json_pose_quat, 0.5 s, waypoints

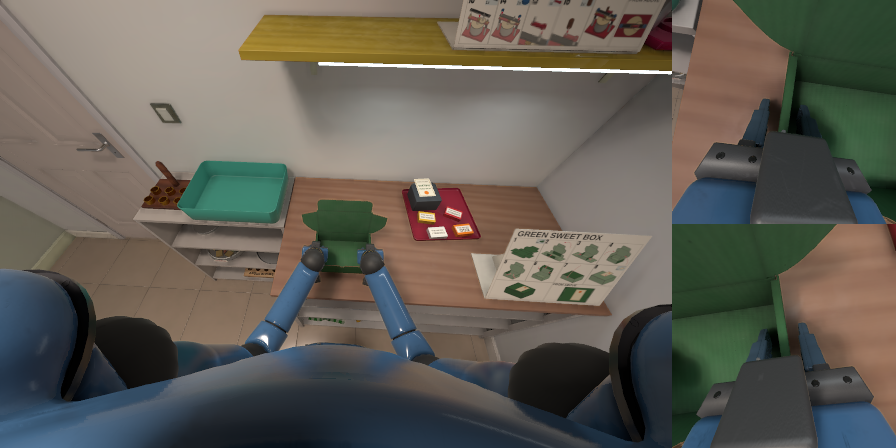R 530 -111 889, 62 -7 -78, 1 -100 9, 40. L 529 110 889, 61 6 -79, -1 -100 -9, 40. Base. Camera 99 4 1735, 55 3 -83, 5 -100 0
{"right": {"position": [0.530, -0.111, 0.889], "rotation": [0.043, 0.944, 0.019, 0.326], "gripper": 0.040}, "left": {"position": [0.529, 0.110, 0.889], "rotation": [0.039, -0.945, 0.017, -0.323], "gripper": 0.040}, "base": [0.000, 0.000, 0.000]}

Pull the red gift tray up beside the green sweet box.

{"right": {"position": [0.511, -0.117, 0.959], "rotation": [0.007, 0.956, 0.028, 0.292]}, "left": {"position": [0.511, 0.111, 0.962], "rotation": [0.001, -0.955, 0.028, -0.297]}}
